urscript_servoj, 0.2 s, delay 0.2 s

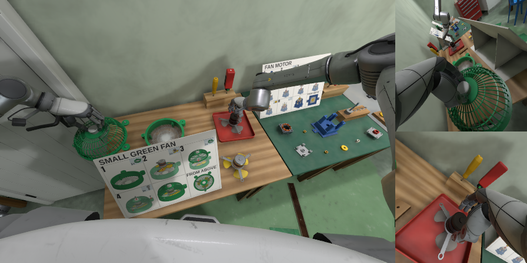R joints 85 42 -114 80 -126 24 -110, 682 -146 89, -1 -1 -100, 94 34 -1, 68, tips 12 10 134, 25 92 136, 6 95 136, -12 91 131. L joints -4 73 6 117 102 -73 -49, 452 454 225, 1 0 -100, -35 94 0, 29, tips 15 -27 134, 25 -73 136, 7 -72 135, -11 -66 131. Torso joints 883. Base. Head 5 56. Camera 128 8 730, 56 4 -83, 8 -100 0
servoj([1.4765, 0.7317, -1.9973, 1.3988, -2.1998, 0.4129, -1.9206]) # right
rq_move(89) # right
set_thumb([0.012, 0.010, 0.134]) # right
set_index([0.025, 0.092, 0.136]) # right
set_middle([0.006, 0.095, 0.136]) # right
set_ring([-0.012, 0.091, 0.131]) # right
servoj([-0.0776, 1.2680, 0.1013, 2.0370, 1.7849, -1.2768, -0.8601]) # left
rq_move(184) # left
set_thumb([0.015, -0.027, 0.134]) # left
set_index([0.025, -0.073, 0.136]) # left
set_middle([0.007, -0.072, 0.135]) # left
set_ring([-0.011, -0.066, 0.131]) # left
set_torso([0.883])
set_base([0.000, 0.000, 0.0000])
set_head([0.0817, 0.9697])

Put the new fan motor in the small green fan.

servoj([1.5591, 0.8604, -1.9119, 1.7184, -2.3029, 0.7128, -1.6596]) # right
rq_move(75) # right
set_thumb([0.012, 0.007, 0.134]) # right
set_index([0.025, 0.094, 0.136]) # right
set_middle([0.006, 0.096, 0.136]) # right
set_ring([-0.012, 0.095, 0.131]) # right
servoj([-0.0781, 1.2692, 0.1034, 2.0381, 1.7863, -1.2772, -0.8590]) # left
rq_move(220) # left
set_thumb([0.012, -0.065, 0.119]) # left
set_index([0.022, -0.047, 0.126]) # left
set_middle([0.007, -0.058, 0.130]) # left
set_head([0.0831, 0.9687])
